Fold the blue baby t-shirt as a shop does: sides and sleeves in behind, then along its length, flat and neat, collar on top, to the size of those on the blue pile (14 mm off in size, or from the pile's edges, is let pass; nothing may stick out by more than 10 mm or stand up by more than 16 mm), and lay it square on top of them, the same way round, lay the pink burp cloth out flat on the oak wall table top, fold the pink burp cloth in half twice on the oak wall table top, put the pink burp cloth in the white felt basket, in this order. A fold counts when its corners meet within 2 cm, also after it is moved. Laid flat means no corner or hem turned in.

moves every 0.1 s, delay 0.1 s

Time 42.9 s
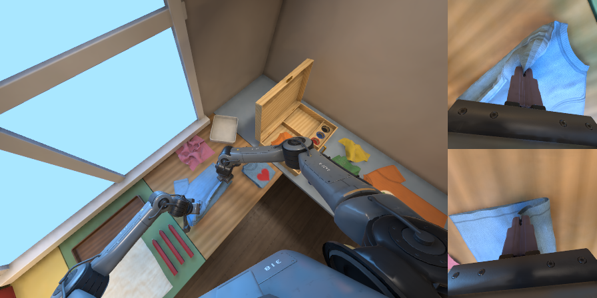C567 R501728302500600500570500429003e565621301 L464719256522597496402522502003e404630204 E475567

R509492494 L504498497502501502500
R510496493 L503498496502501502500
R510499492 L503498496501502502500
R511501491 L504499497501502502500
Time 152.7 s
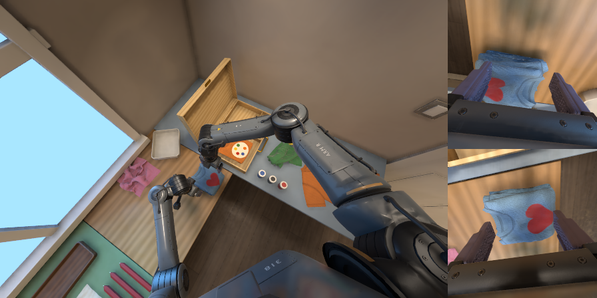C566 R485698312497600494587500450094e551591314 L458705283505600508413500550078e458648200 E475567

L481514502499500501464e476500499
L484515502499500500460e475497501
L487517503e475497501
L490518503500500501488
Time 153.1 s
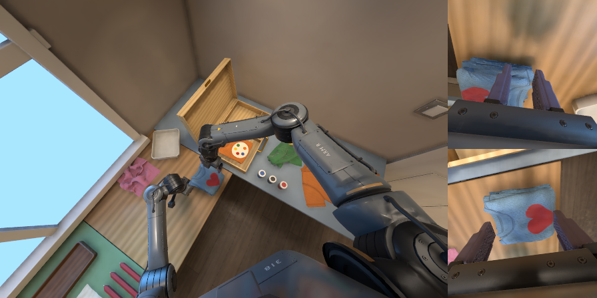C566 R485698312497600494587500450094e551592314 L450711284504600507413500550021e447647200 E475567

L494518502
L496518502500500500500
L497519501
L498518501
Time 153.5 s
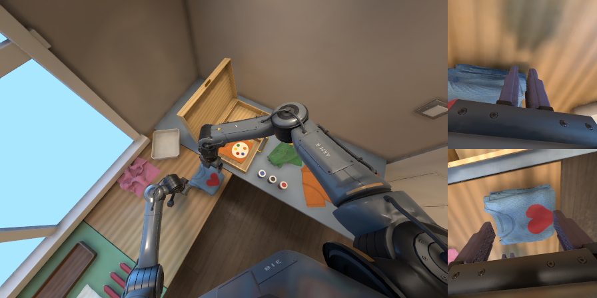C566 R485698312497600494587500450094e551592314 L448719285503600506413500550016e441646200 E475567

L499516501
L499513500
L499507500
hold
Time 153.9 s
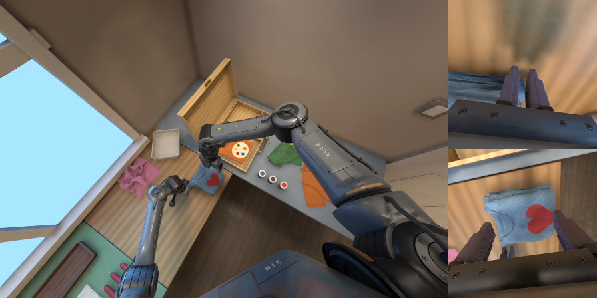C566 R485698312497600494587500450094e551592314 L447726285503600506413500550016e437645201 E475567

hold
L502499502
L503499504
L504500506
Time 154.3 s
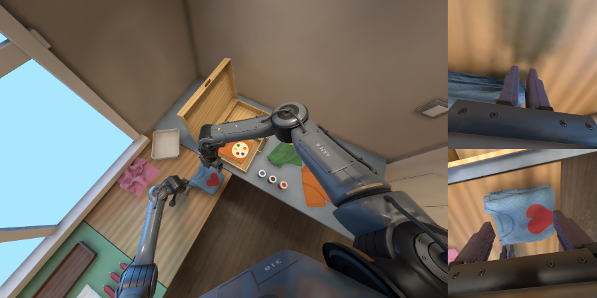C566 R485698312497600494587500450094e551592314 L447726285503600506413500550016e437645201 E475567

L504500506
L504500507
L504500508
L504500508
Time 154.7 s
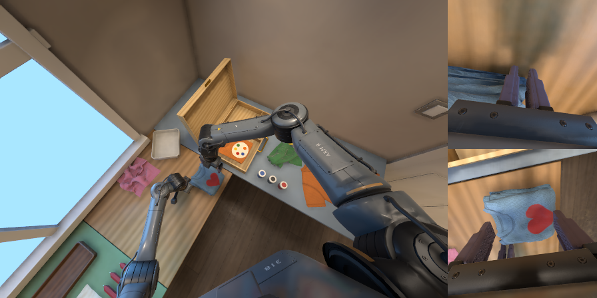C566 R485698312497600494587500450094e551592314 L449726288503600506413500550016e438644204 E475567

L504500507
L504500506
L503500505
hold
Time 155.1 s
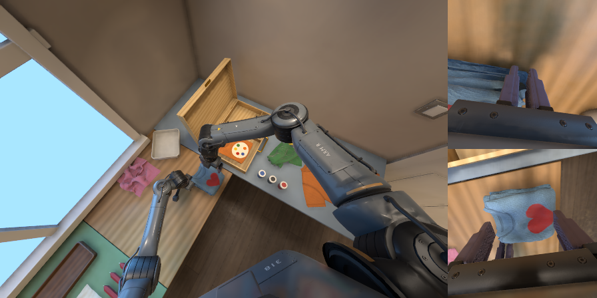C566 R485698312497600494587500450094e551592314 L451726291503600506413500550016e439644207 E475567

hold
hold
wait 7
L497499495
L494499490
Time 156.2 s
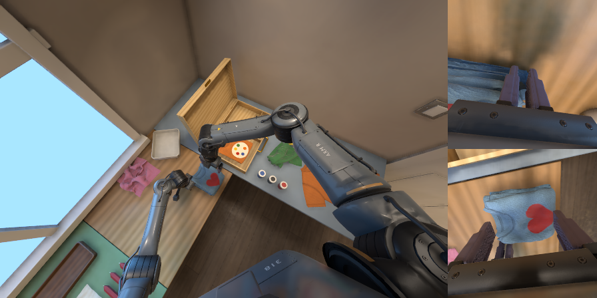C566 R485698312497600494587500450094e551592314 L451726292503600506413500550016e439643208 E475567

L493499486
L494497487500500500513
L497495491499500500500
L500494494499500501529
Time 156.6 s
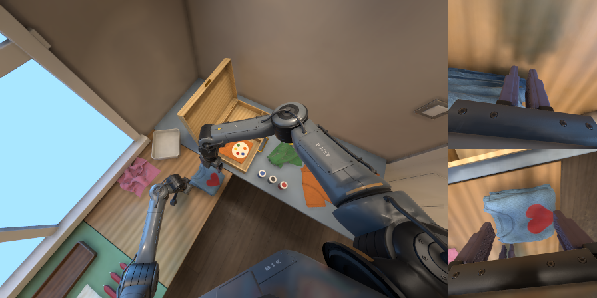C566 R485698312497600493587500450094e551592314 L448725286503600506413500550016e438645202 E475567

L503490496499500501500
L504487494498500501540
L507484494498500501532
L509481494498500501532
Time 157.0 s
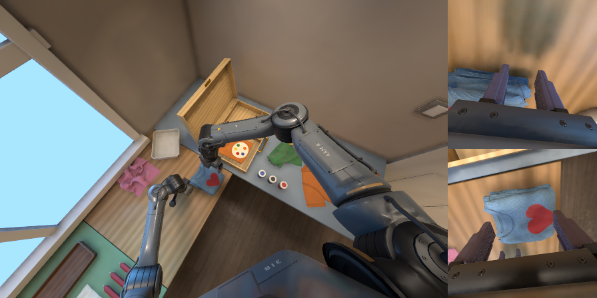C566 R485698312497600494587500450094e551592314 L449720284502600504413500550050e441646201 E475567

L509479494
L509478493498500501515
L510478493
L510479494499500501507
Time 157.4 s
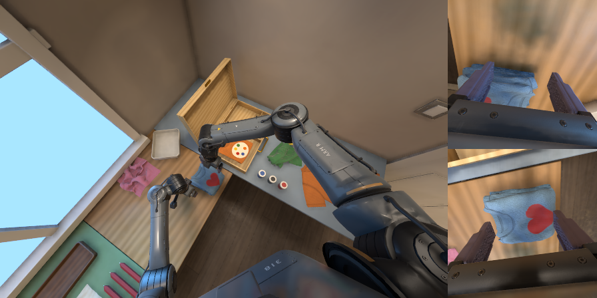C566 R485698312497600493587500450094e551592314 L454709280501600502413500550086e456648199 E475567

L508481494498500501500e533500497
L506485495e526499495
L504492497
L501497499
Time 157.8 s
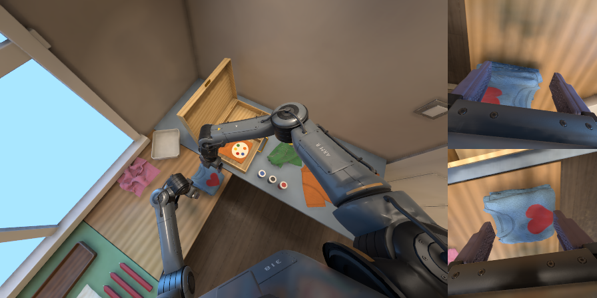C566 R485698312497600494587500450094e551592314 L457703278500600500413500550094e467648198 E475567

hold
hold
L497501501502500499491
L493502502505500497476
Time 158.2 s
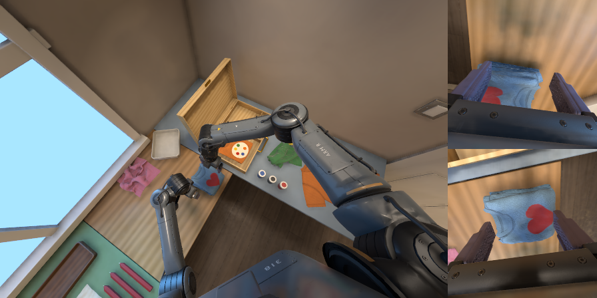C566 R485698312497600494587500450094e551592314 L457703279501600501413500550094e466648197 E475567

L491504503507500496500
L491506504508500495460
L490510505510500494464
L490513505511500494460
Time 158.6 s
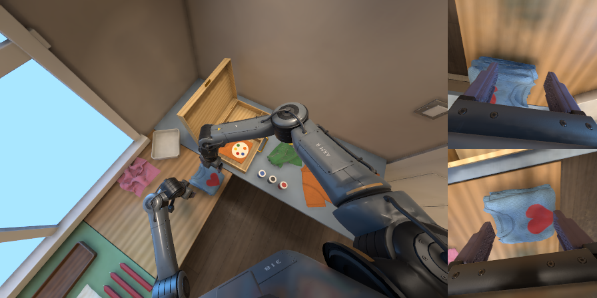C566 R485698312497600494587500450094e551592314 L453705280507599512413500550067e462649194 E475567

L491517504511500494474
L494519506511501493470
L495520506511500493500
L496521506511500494492
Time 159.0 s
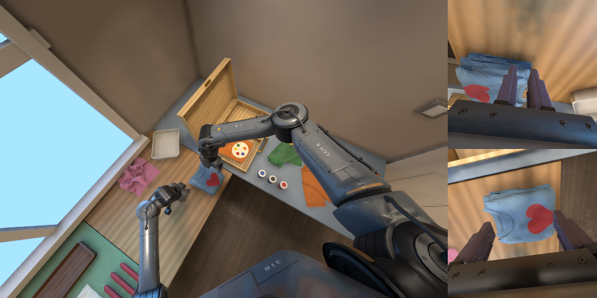C566 R485698312497600494587500450094e551592314 L449712283516595527414500550015e447648185 E475567

L498522505508500496500
L499523506504500498500
L501521507502500499500
L502518506
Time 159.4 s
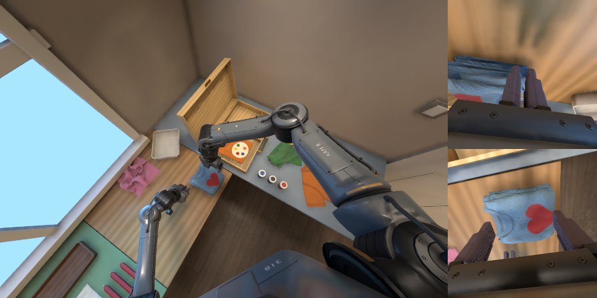C566 R485698312497600494587500450094e551592314 L448722285521591536413500550012e442648182 E475567

L502511505
L503503506
L504500507
L505500507
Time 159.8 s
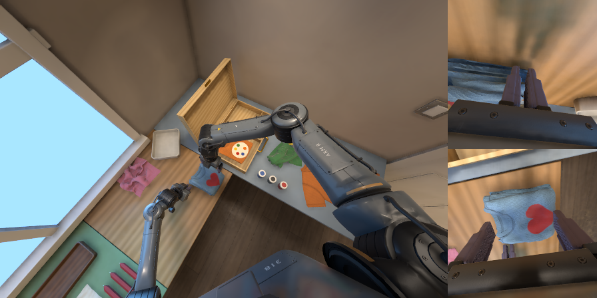C566 R485698312497600494587500450094e551592314 L450726288521591537414500550012e442648185 E475567

L505500508
L505499509
L505499509
L505500508
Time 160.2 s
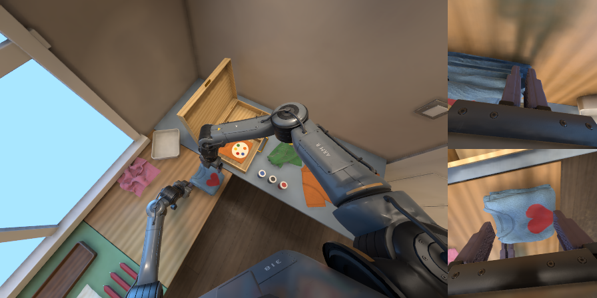C566 R485698312497600494587500450094e551592314 L452726291521591537413500550012e442648188 E475567

L504500507
L503500505
hold
L501500501
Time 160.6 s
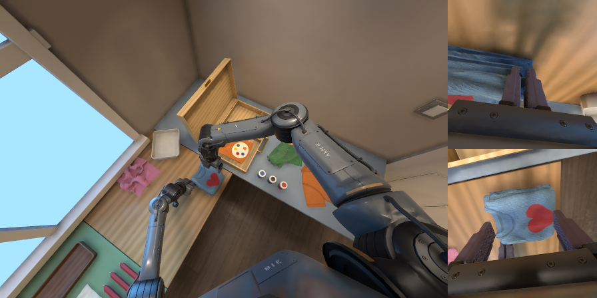C566 R485698312497600494587500450094e551592314 L454726294521591537413500550012e443648191 E475567

hold
hold
L496499493
L492499486
L489500482
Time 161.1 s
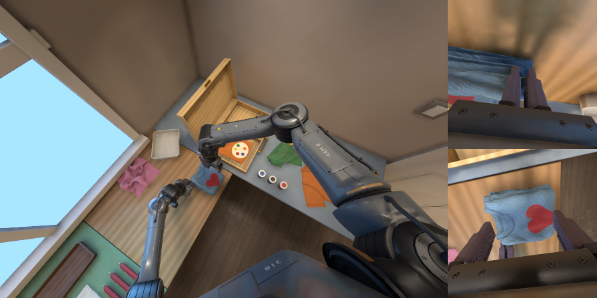C566 R485698312497600494587500450094e551592314 L453726292521591537413500550012e443648190 E475567

L490498483500500500509
L493497488498500501500
L496497493495500503523
L498495497493500504500
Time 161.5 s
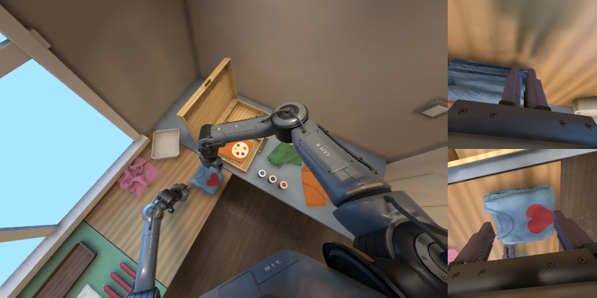C566 R485698312497600493587500450094e551592314 L449725286519592534413500550017e441648185 E475567

L500492497492500504533
L501489496491500505500
L502486496491500505518
L503484496491500505500
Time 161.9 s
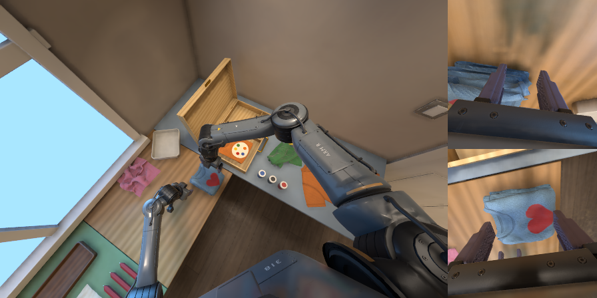C566 R485698312497600494587500450094e551592314 L449720284512597522413500550063e444648189 E475567

L503483495491500505513
L503481495492500505500
L504481495492500505511
L504481495493500504500
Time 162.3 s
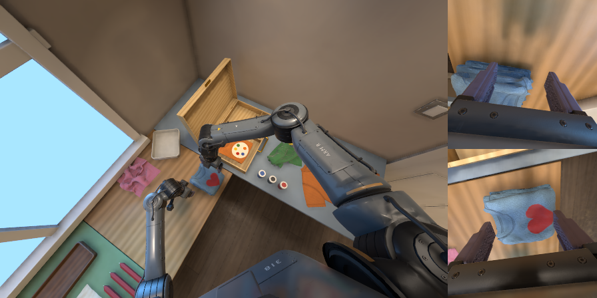C566 R485698312497600494587500450094e551592314 L450713282506599511413500550083e449648192 E475567

L504482496493500504506
L503484496494500503500
L503487497496500502500
L502493498497500502500
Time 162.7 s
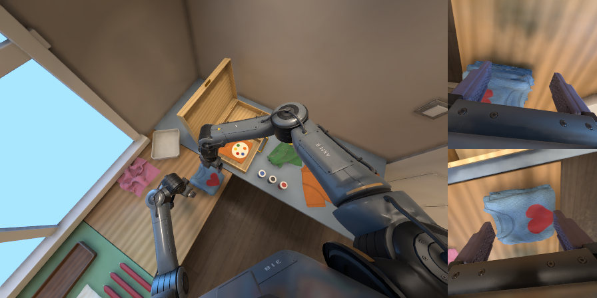C566 R485698312497600494587500450094e551592314 L452704280501600501413500550094e463648198 E475567

L500498499499500501500
hold
L500500500
L500500500500500500496
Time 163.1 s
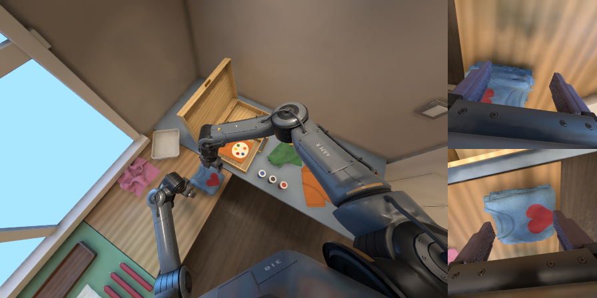C566 R485698312497600494587500450094e551592314 L452704280500600500413500550094e463648198 E475567

R499498499501500500500 L498497498
R498496497 L495494496
L497495497e504501494
L499498499e498502490
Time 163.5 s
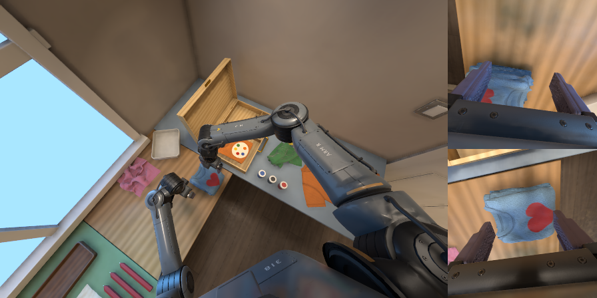C566 R484697311497600494587500450094e551591314 L451702279500600500413500550090e465648197 E475567

Le495502489
Le495501490
Le495501491
Le495501492
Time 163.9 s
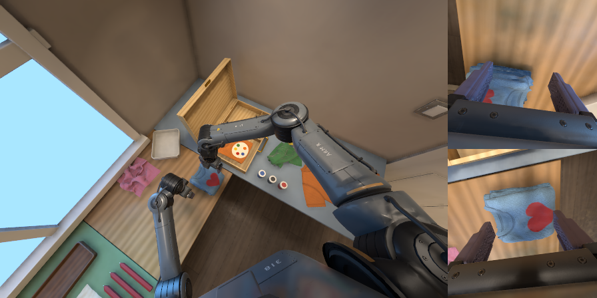C566 R484697311497600494587500450094e551591314 L451702279500600500413500550090e464649194 E475567

R499499499 L500500500500500500494e495501492
R498497497501500499500 L496495496
R497494496 L492490492500500500487
R496491494501500499500 L490486491
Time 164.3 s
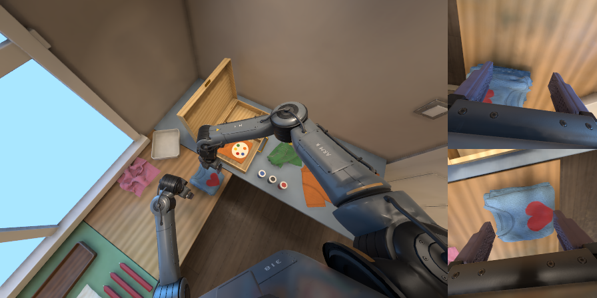C566 R484696310498600495587500450094e550591314 L449701277500600500413500550090e463649190 E475567

R496490494502500499500 L489485490500500500484
R495490493502500499500 L488485489
R495491492 L488485489500500500493e503500492
R496491494501500499500 L489486490e499500491
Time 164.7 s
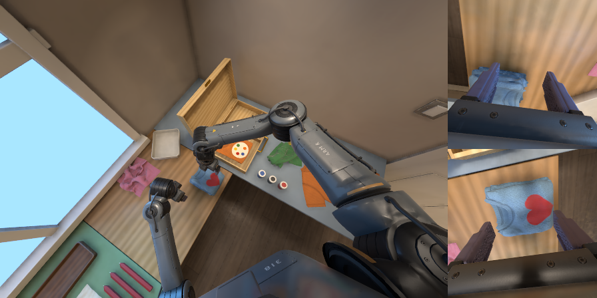C566 R482692307499600498587500450094e548589314 L444694273500600500413500550064e467649188 E475567

R496492494502500499500 L489487491500500501497e499500493
R497493495 L491489492e501500496
R498495496 L494492493e502500498
R499497498 L497496497e502500500
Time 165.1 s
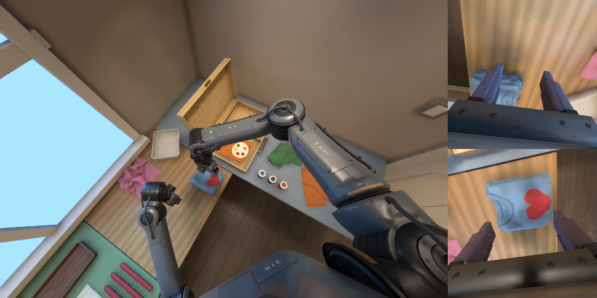C566 R480688305500600499587500450094e546588314 L440689269500600500413499550060e467649185 E475567

L499499499e500500501
Le499500500
hold
R500501500501500500496 L501500501
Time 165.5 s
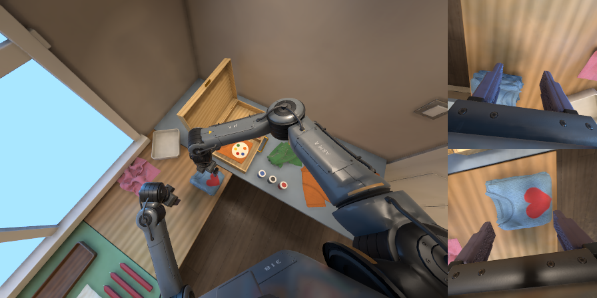C566 R480688304500600499587500450094e546587314 L440688268500600500413499550060e468649185 E475567

R500504502500500500500 L507501505500500499500
R499507505499500500490 L514502509501500499497
R500509508 L520504512e493501500
R500512509499500501485 L523507513501500499500e488501500
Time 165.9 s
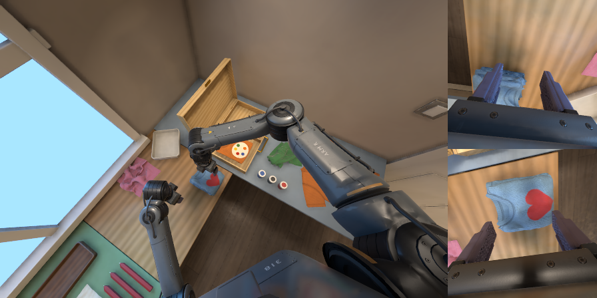C566 R480690306500600499587500450084e545588313 L444689271500600501413500550060e468649186 E475567

R499514509498500501500 L525509515
R499515510498500501491 L527510516502500499500
R499517510498500501500 L528512516502500499495
R499519509498500502491 L527515515502500499492
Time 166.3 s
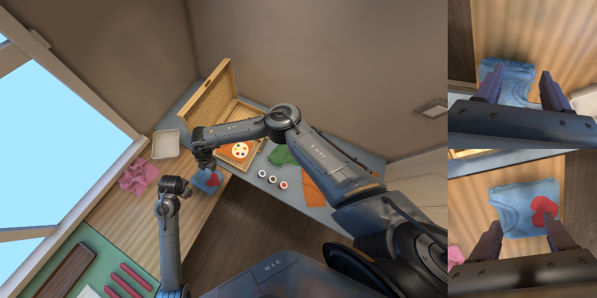C566 R479697311498600496587499450066e545592312 L457694279502600503413500550052e463649188 E475567

R500519508498500502500 L525517515502500499500
R500520507498500501491 L523519513502500498500
R499520506498500501500 L520520511503500498500
R499521504498500502496 L517521509503500499495
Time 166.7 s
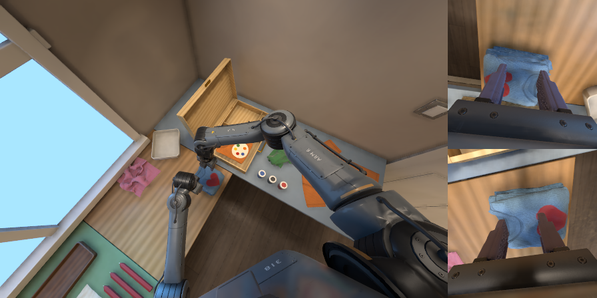C566 R479706314496600492587499450048e543597309 L467702285503600506413500550049e462649191 E475567

R500520503 L513522506502500499500
R501520501 L510521504502500498500
R500519501 L506521502
R500519500499500500500 L504522501
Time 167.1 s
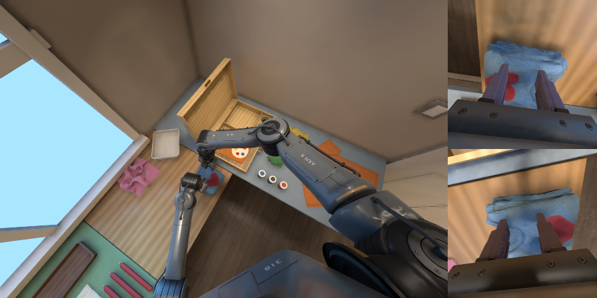C566 R479715315495600491587500450044e540602305 L472712287505600509413500550044e462649192 E475567

R500516500 L502522500
R500515500 L501521500
R500513500 L501519499
R500511500 L500516500
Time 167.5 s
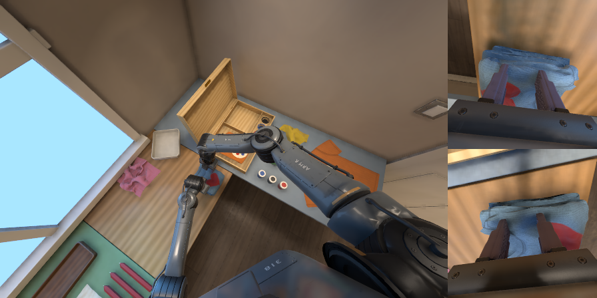C566 R479722315495599490587499450044e537606301 L472721287505599509413500550044e460649194 E475567

R500506501 L500510500
hold
hold
hold
hold
